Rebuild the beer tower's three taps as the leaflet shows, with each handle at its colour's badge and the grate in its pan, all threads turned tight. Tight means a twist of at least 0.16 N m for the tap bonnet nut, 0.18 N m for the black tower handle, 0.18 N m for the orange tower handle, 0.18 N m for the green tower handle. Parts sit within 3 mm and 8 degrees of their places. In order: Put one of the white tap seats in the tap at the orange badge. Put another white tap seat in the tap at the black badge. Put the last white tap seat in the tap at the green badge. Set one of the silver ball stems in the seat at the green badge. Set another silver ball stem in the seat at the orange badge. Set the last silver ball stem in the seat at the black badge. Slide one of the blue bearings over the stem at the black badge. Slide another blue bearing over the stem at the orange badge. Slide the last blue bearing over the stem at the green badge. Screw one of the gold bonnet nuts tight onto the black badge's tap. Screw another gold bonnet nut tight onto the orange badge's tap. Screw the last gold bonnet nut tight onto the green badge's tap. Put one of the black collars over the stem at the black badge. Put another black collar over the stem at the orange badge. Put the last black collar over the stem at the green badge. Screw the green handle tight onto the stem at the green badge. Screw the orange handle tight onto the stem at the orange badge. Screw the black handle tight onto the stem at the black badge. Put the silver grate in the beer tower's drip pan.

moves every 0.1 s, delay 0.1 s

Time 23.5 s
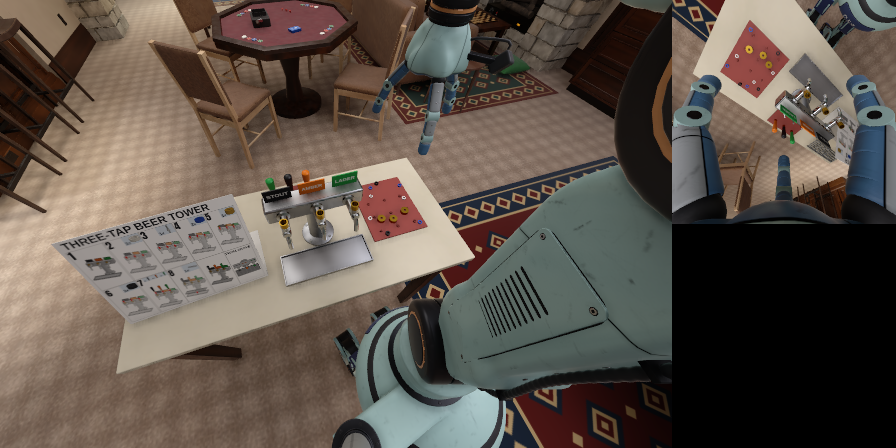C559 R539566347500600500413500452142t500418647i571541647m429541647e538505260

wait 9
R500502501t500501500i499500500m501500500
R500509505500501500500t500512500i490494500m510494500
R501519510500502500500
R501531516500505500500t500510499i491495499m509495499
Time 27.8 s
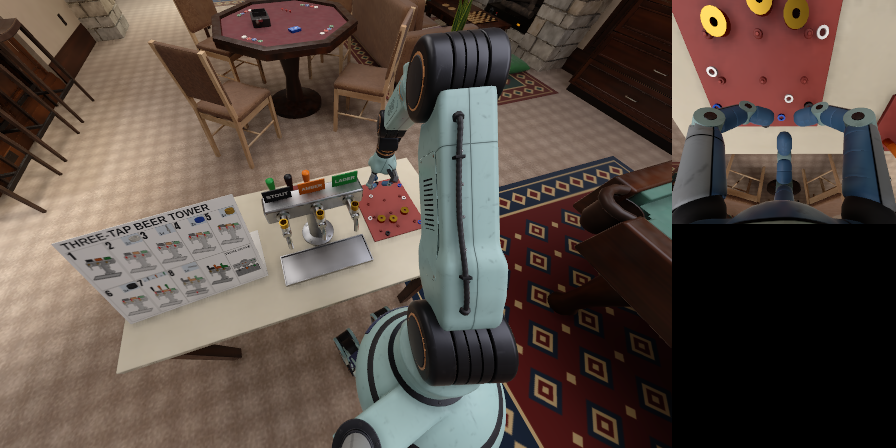C559 R539663392500600500403500522025t500479633i517511632m483511632e538541329

R496520502
R499511501
R500505501
R500502500
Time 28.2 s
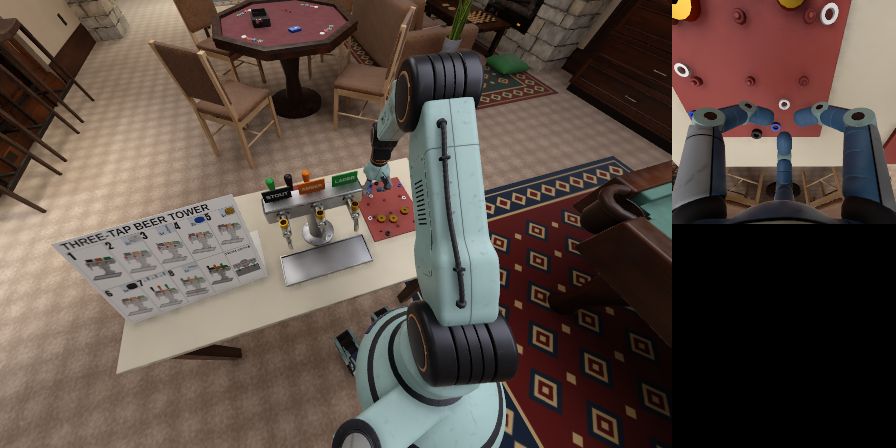C559 R537672394500600500403500522025t500479633i517511632m483511632e537547333

hold
hold
R500509500500498500500
R499519500500497500500
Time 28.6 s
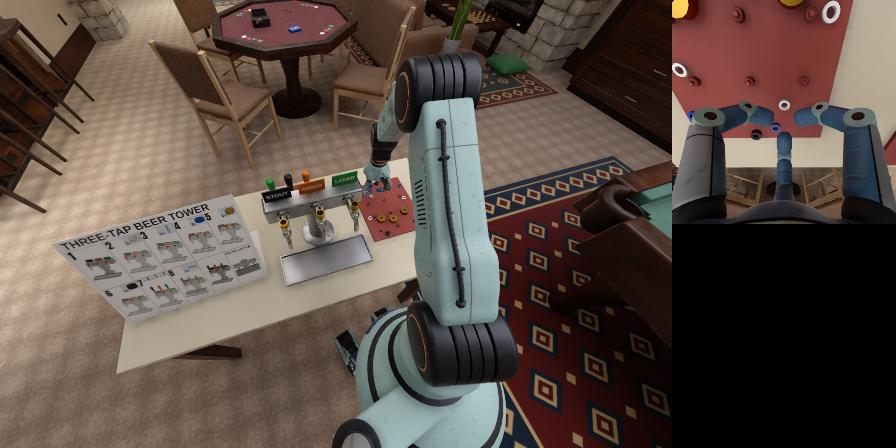C559 R537673394500600500402500522025t500479633i517511632m483511632e537548334

R499522500500497500500
R500519500
R500511500
hold
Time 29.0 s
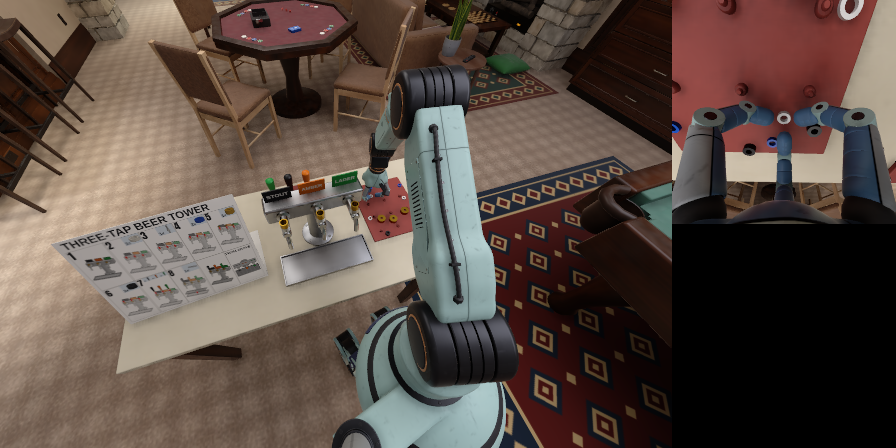C559 R536682394500600500402500519025t500479633i517511632m483511632e536553337

R500500500
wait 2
R500502500
R500503500
R500504500
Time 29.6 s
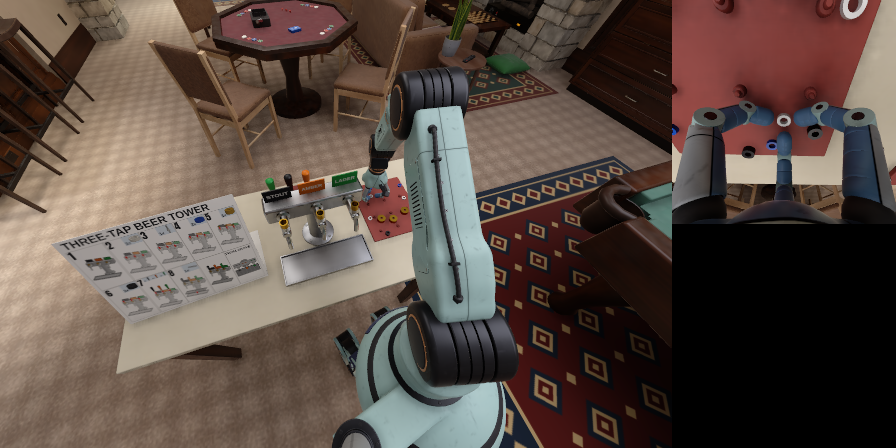C559 R536683394500600500402500519025t500479633i517511632m483511632e536554337

R500504500
R500504500
R500500500
hold
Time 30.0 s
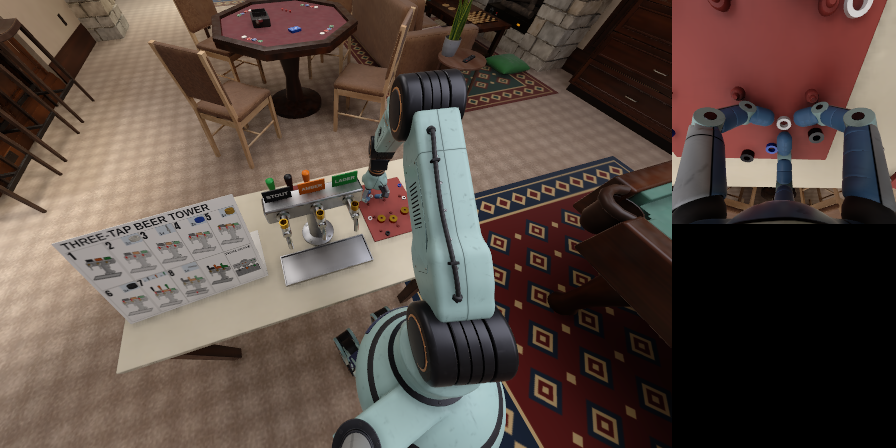C559 R536684394500600500402500519025t500479632i517511632m483511632e536555338

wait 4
R500499499
Rt500505500i496497500m504497500
hold
Rt500505500i496497500m504497500
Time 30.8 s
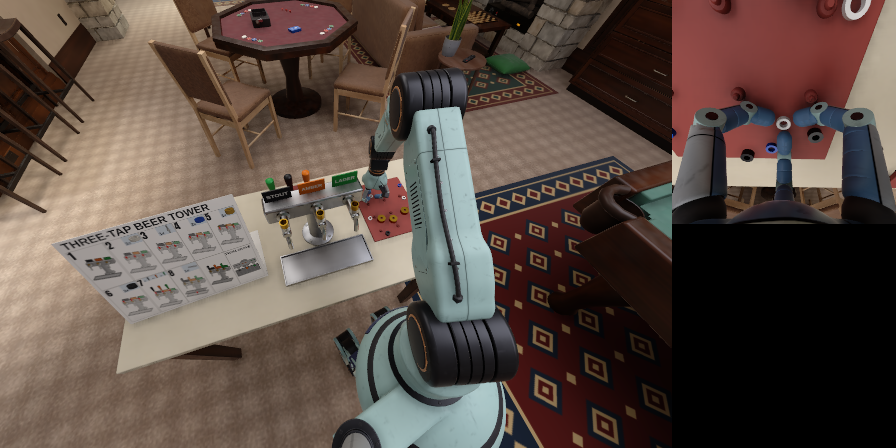C559 R536683393500600500402500519021t500482633i516509632m484509632e536555337

Rt500504500i496497500m504497500
Rt500504500i496498500m504498500
Rt500504500i496498500m504498500
Rt500500499i499499499m501499499
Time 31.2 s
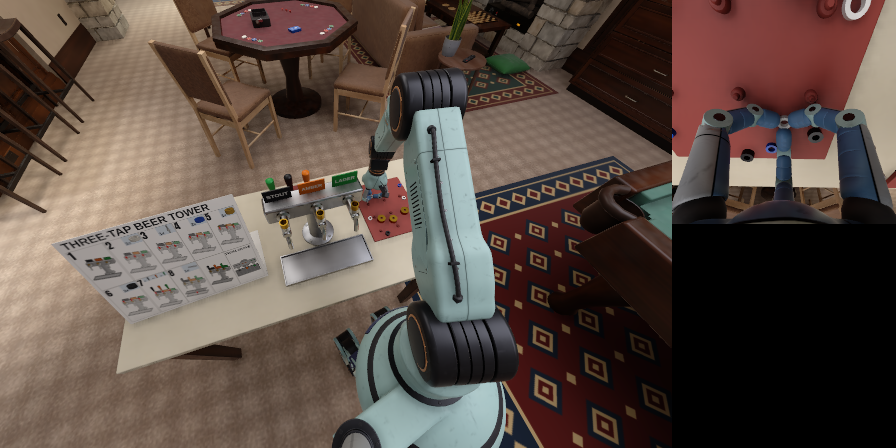C559 R536683393500600500402500519011t500487633i512507633m488507633e536555337

R500500500t500502498i496498497m504498497
Ri495497496m505497496
Rt500503498
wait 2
R500495500
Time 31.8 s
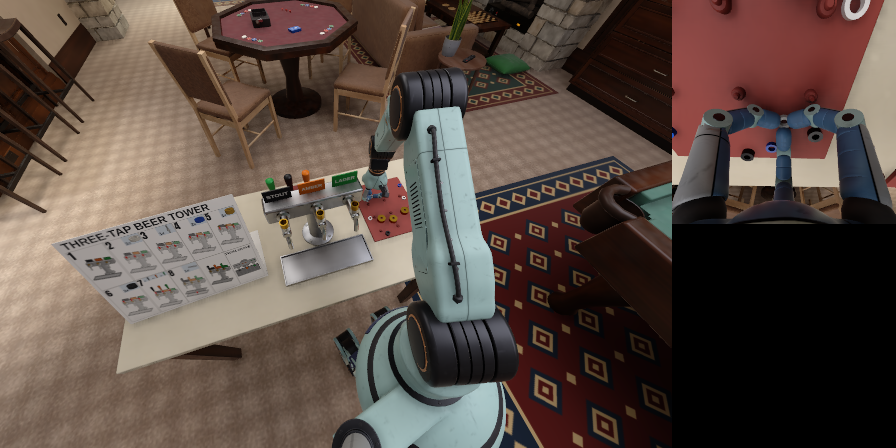C559 R536683393500600500402500519010t500487632i511506632m489506632e536554337

R500487500
R500474500
R500463499
R499453499
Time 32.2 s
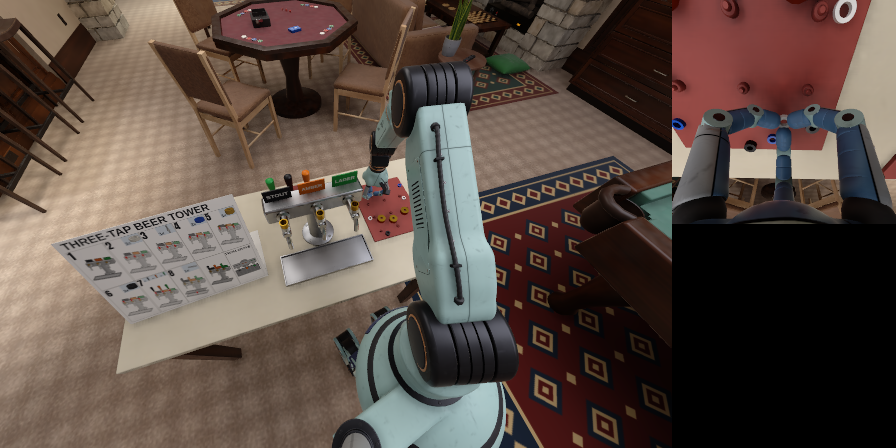C559 R536677393500600500402500519010t500487632i511506632m489506632e536550335

R498448497
R496446495
R494447493499501500500
R492447491
